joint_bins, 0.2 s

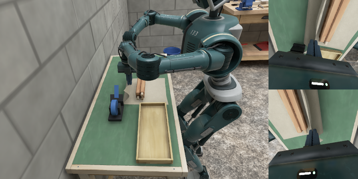R joints 96 28 -98 99 94 -83 -18, 449 -76 910, 1 1 -100, 100 -1 1, 2. L joints 96 26 -98 98 93 -84 -19, 452 74 908, 1 2 -100, -100 2 -1, 2. Torso joints 348. Base. Camera 319 936 1467, 10 -81 -57, -99 -8 -7

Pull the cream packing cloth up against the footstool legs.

137 136 134 158 135 122 150 0 139 136 132 158 137 124 149 0 129 128 128 128
